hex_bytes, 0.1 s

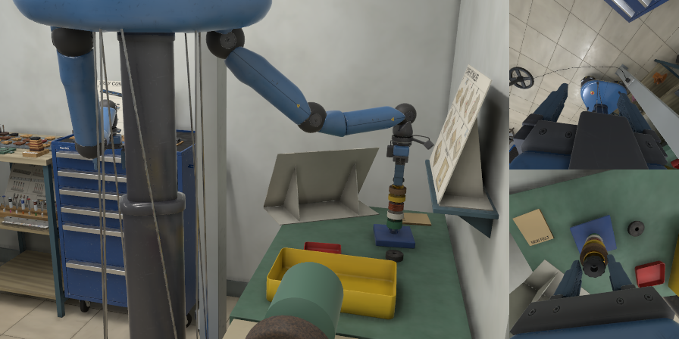R 497 526 1733, 0 100 0, -26 0 -97, 47. L -554 569 1999, 0 100 0, 99 0 13, 94. Base. Camera 1568, 0 28 96, 100 -2 0

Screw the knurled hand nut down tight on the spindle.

8008008007FF7FF7BCB29800800800800800800000800800800
